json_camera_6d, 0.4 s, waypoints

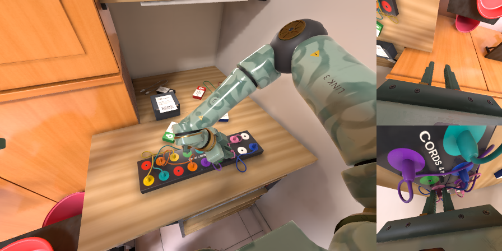R 146 95 511, 71 37 60, -17 -74 65, 16. L -376 37 262, -17 25 95, -94 25 -24, 26. Base. Head -20 47. Camera 483, 0 -68 -73
{"right": {"position": [0.146, 0.095, 0.511], "rotation": [-0.683, 0.567, 0.461, -0.173, -0.738, 0.652], "gripper": 0.016}, "left": {"position": [-0.376, 0.037, 0.262], "rotation": [0.294, 0.935, -0.197, -0.940, 0.245, -0.237], "gripper": 0.026}, "base": [0.000, 0.000, 0.000], "head": [-0.351, 0.816]}

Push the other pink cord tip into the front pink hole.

{"right": {"position": [0.149, 0.090, 0.505], "rotation": [-0.862, 0.437, 0.257, -0.174, -0.730, 0.661], "gripper": 0.016}, "left": {"position": [-0.376, 0.037, 0.262], "rotation": [0.294, 0.935, -0.197, -0.940, 0.245, -0.237], "gripper": 0.026}, "base": [0.000, 0.000, 0.000], "head": [-0.351, 0.816]}
